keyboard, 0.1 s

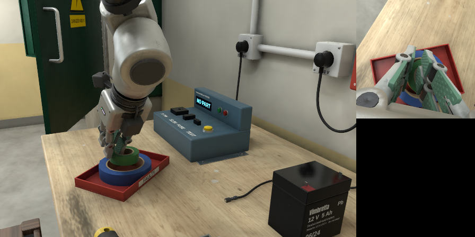R -135 260 618, -33 81 49, 82 -1 57, 13. Camera 336, 0 31 95, 100 -1 0

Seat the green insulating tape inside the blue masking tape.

> d1 f3 x4
